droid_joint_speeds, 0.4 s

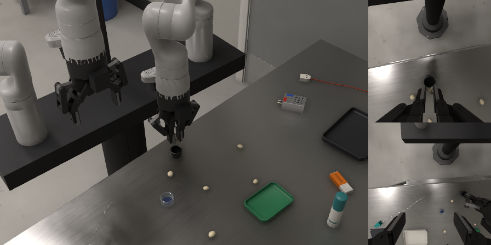R joints -39 32 -81 81 32 93 142, 466 -280 236, 0 0 -100, 0 100 0, 85. L joints 38 48 -16 56 12 77 135, 492 -103 74, 0 0 -100, 12 99 0, 14. Camera 1144 -566 855, -59 44 -68, 62 79 -2

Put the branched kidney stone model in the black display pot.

[0.00, 0.00, 0.00, 0.00, 0.00, 0.00, 0.00, 0.00, 0.00, 0.01, 0.00, 0.02, 0.00, -0.03, -0.01, 0.90]
